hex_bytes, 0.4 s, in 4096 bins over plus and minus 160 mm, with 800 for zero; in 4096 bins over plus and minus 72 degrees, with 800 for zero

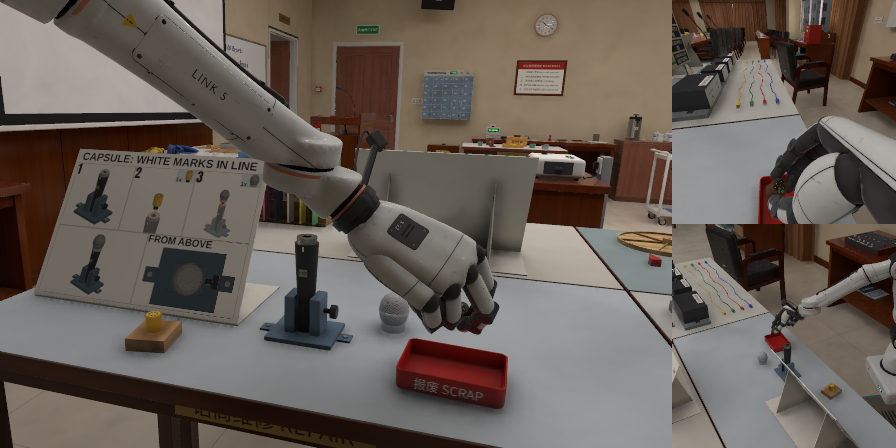R 170 263 621, 39 82 42, 73 0 -68, 14, tips 20 47 176, 34 85 178, 8 80 176, -15 61 79, -31 59 72. Camera 364, 1 23 97, 100 -3 0

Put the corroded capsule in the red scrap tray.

8038118107F780B801FED800800800800800800800800800800800800800800800
